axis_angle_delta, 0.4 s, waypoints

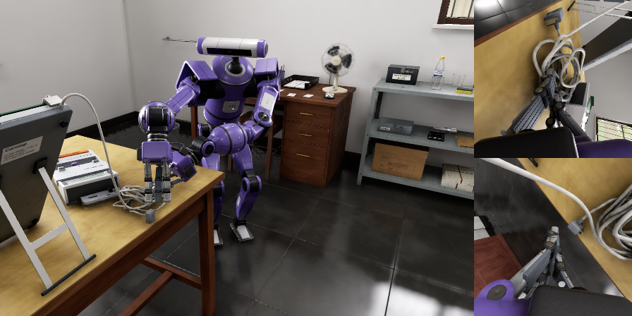R 888 -446 854, 52 -10 -85, -82 20 -53, 0. L 718 -455 788, 40 -81 -44, 20 -39 90, 0. Camera 1815 -474 1376, -88 26 -40, 28 96 1

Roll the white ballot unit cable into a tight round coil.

right position: 1.5 -0.7 -3.3; rotation: -0.69 -0.51 0.51 0.5; gripper: 0.2
left position: 0.1 0.1 0.0; rotation: -0.43 -0.27 -0.86 0.2
